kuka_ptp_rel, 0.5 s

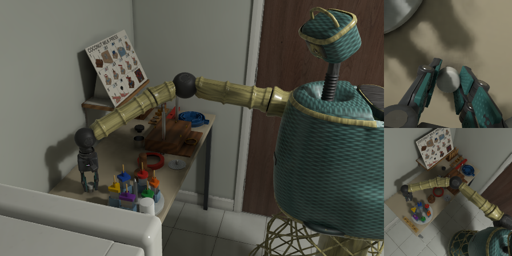R joints 99 10 56 56 116 69 -74, 966 -31 39, 1 1 -100, 93 37 1, 32. Torso joints 581. Camera 426 1236 1005, 7 -89 -46, -100 -9 2

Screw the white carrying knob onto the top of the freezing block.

PTP_REL {A1 6.31, A2 3.06, A3 2.94, A4 9.14, A5 -0.87, A6 3.85, A7 -20.98}
GRIP(22.4)
